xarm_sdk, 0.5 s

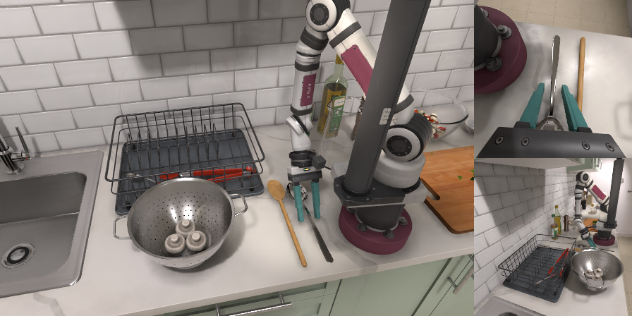R 43 158 926, -53 -7 -85, -14 99 0, 35. Camera -530 392 1600, 78 -6 -63, -9 -100 -1
arm.set_servo_cartesian([42.7, 158.0, 925.9, 179.7, -32.1, -171.5])
arm.set_gripper_position(370)

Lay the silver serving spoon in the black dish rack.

arm.set_servo_cartesian([42.7, 158.0, 926.0, 179.7, -32.0, -171.5])
arm.set_gripper_position(0)
